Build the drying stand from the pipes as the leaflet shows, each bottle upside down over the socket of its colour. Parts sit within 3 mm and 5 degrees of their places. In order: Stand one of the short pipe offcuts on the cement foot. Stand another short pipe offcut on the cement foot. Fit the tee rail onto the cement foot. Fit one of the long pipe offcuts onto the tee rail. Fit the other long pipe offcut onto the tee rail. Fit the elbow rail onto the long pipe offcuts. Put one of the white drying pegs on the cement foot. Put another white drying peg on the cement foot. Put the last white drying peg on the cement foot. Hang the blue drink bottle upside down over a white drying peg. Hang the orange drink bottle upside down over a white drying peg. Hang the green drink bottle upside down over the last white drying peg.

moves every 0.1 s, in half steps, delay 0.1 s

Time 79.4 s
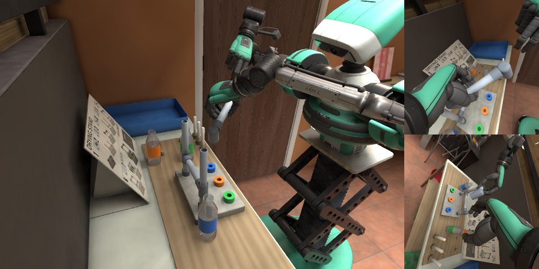C530 R530567471465593508488504401053t514513624i524581625m506581625r490540566l478539560e557566560 L517577417507593537590511457018t515470624i521437626m504438625r487438622l473441609e605548344

R464550517491538491500 L469486490480462496500t500493498i500505498m500503499r500501500
R465556514489538492500 L466490489482464495500t500495498i500503499m500502499
R467558514489538492500 L464496489482464495500t500496499
R468558513491538491500 L464498489483464497500m500501499e485456547
R468558511491538491500 L464498489483464497500t500491498i499504499
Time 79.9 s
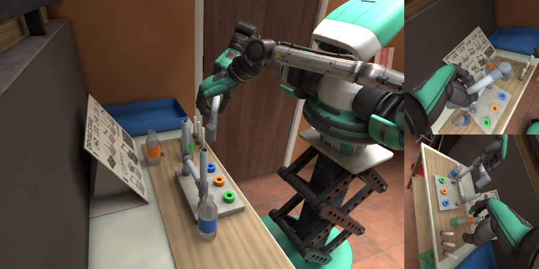C530 R521580475477597510456499410053t514513624i524581625m506581625r490540566l478539560e565569565 L509574414501597524599503486018t515472624i521438625m504438625r487438622l473442609e603537352

R466558512489538492500 L464498489483464497500t501487497i499505499m500502500
R467560514489538492500 L464500489482462495500t501488497
R467558514491538491500 L464500489482462495500t500490497m500503499r501502499
R468558513491540491500 L464504489482464495500t500493498
R466558512492540493500 L466510489483470497500t500495499i500505499r500501500
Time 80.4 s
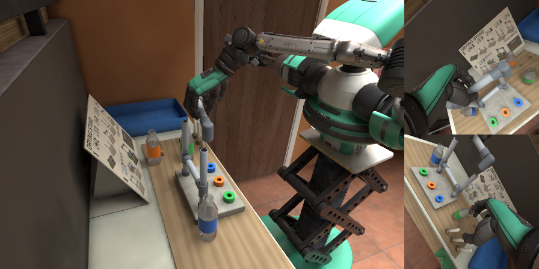C530 R513595478488599508429497429053t514513624i524581625m506581625r490540566l478539560e568570567 L499574410499600509598499518017t515470624i521437626m504438626r487438622l473442609e597529366

R466558512492538493500 L479520492488480499500t499496499i500504499m500502499e481496540
R468560513491538491500 L490524498496490500500i500503499m500501500
R471562514491536491500 L499518498t500496499
R476564509493530494500 Lt500496499i500502499
R483554506495518498500
